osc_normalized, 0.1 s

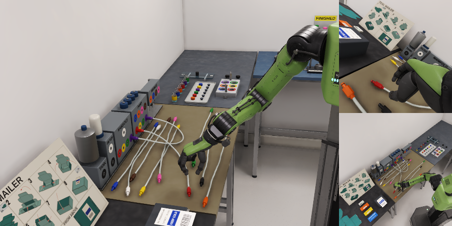R 422 -379 930, 11 -4 -99, 73 -67 10, 26, tips 15 26 125, 23 68 125, 6 67 125, -10 40 66. Base. Camera 1200 447 1720, -58 -69 -43, -75 66 -6

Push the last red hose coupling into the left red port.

[0.054, 0.011, -0.070, 0.021, 0.003, 0.014, 0.48, 0.000, 0.012, -0.006, 0.000, 0.007, 0.000, 0.000, 0.000, 0.000, 0.000, 0.000, 0.000, 0.000, 0.000, 0.000]
